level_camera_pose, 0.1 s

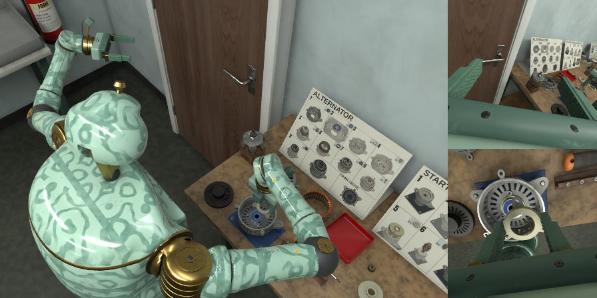R 101 1117 617, 1 100 0, 69 -1 -73, 52. L -362 876 1121, 99 15 2, 4 -12 -99, 110. Base. Camera 1283, -2 80 60, 100 3 0
R525779404501600500569499427052 L410719530599515502504488401110 B500500500

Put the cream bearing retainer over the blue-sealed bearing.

R521789407501600501566500425042
